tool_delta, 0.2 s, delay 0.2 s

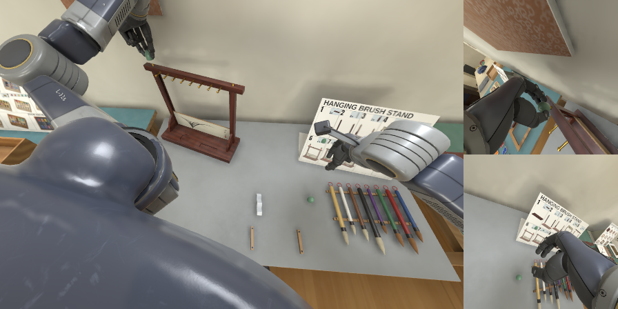R 293 395 227, -1 100 -1, 55 1 83, 28, tips 15 25 125, 24 68 126, 6 68 126, -10 40 66, -22 39 60. L -306 277 619, 0 100 -1, 82 -1 -57, 18, tips 16 -29 124, 24 -61 125, 7 -63 125, -11 -43 56, -22 -42 51. Base. Head 34 57. Camera 675, 0 84 54, 100 0 0

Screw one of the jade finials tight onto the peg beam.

R500500500500500500500t500500500i500500500m500500500r500500500l500500500 L506492511501500498485t501490497i499504499m500506497r500500500l501500500 B500500500
